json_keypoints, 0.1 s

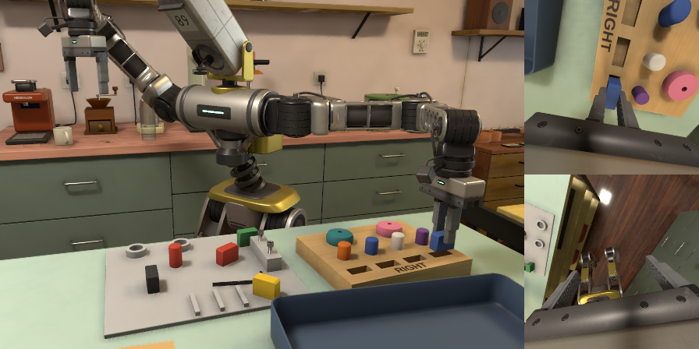R 358 -186 323, 0 0 -100, 0 -100 0, 110. L 170 624 77, 0 0 -100, -56 -83 0, 18. Base. Camera 1003 766 408, -80 -54 -27, -56 83 1
{"right": {"points": [358.5, -185.7, 443.4, 358.5, -120.6, 323.4, 358.5, -250.6, 323.3]}, "left": {"points": [169.9, 624.3, 197.3, 159.0, 608.0, 77.4, 180.5, 639.8, 77.3]}, "base": [0.0, 0.0, 0.000]}

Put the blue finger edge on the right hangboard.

{"right": {"points": [358.5, -185.7, 443.4, 358.5, -120.5, 323.5, 358.4, -250.5, 323.4]}, "left": {"points": [170.2, 622.8, 192.8, 164.4, 614.6, 72.8, 175.5, 631.2, 72.8]}}
